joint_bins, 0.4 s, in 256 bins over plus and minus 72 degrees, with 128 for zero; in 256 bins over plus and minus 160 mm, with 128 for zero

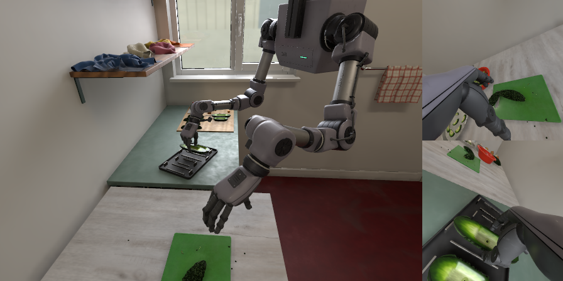R joints 7 4 87 27 -65 -42, 499 -230 62, -1 0 -100, 80 60 0, 26, tips 15 18 124, 23 73 126, 5 45 63, -12 43 56, -28 40 51. L joints 23 24 88 24 -74 -1, 592 424 239, 0 0 -100, -100 0 0, 96, tips 15 12 123, 26 -105 124, 5 -106 125, -16 -106 122, -40 -102 103. Torso joints 585. Base. Camera 777 797 674, -32 -82 -47, -93 37 -3

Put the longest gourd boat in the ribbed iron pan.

128 128 124 129 132 126 30 128 128 128 128 128 128 128 128 128 128 128 128 128 128 128 128 128 128 128 128 128 255 128 128 128 128 128 128 128 128 128 128 128 128 128 128 128 128 128 128 128
